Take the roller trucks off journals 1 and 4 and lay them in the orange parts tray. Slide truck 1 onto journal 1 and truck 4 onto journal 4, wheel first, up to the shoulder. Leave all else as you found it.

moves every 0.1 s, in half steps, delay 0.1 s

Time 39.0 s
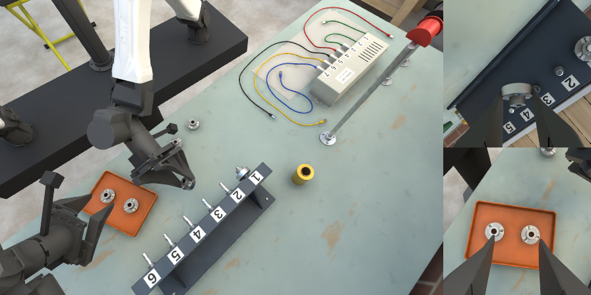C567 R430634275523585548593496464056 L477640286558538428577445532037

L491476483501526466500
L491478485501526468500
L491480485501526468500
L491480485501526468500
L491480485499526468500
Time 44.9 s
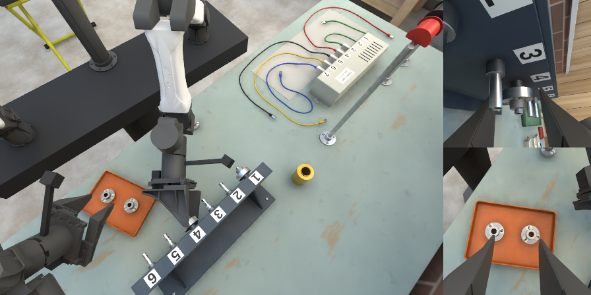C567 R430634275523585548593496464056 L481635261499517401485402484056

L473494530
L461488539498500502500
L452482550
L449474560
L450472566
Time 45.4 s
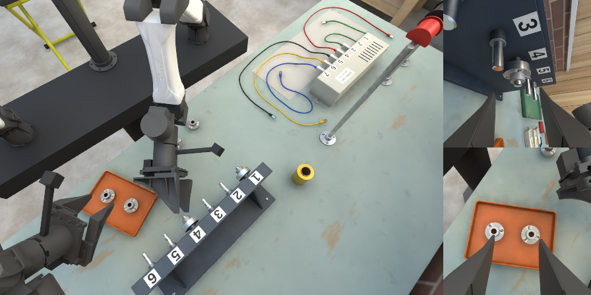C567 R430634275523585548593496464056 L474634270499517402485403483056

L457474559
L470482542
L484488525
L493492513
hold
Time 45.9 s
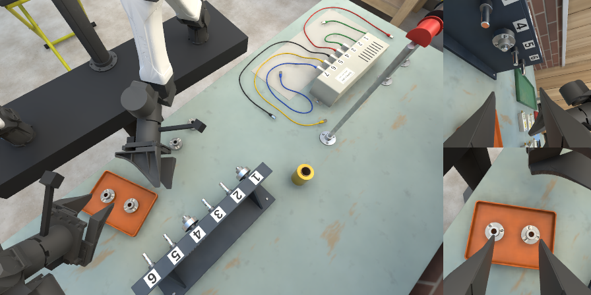C567 R430634275523585548593496464056 L465630282499517401485403483056

hold
L498494500
hold
hold
hold
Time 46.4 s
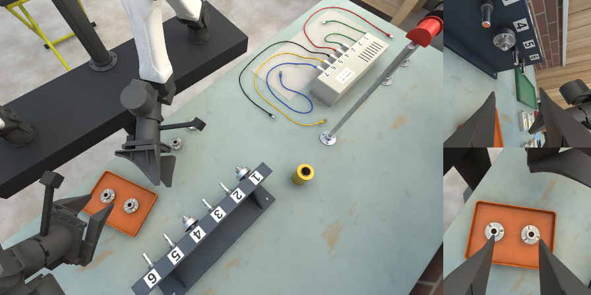C567 R430634275523585548593496464056 L465630282499517402485403483056

hold
hold
hold
hold
hold
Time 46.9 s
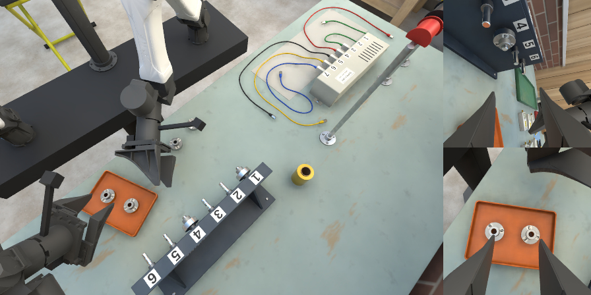C567 R430634275523585548593496464056 L465630282499517402485403483056

done
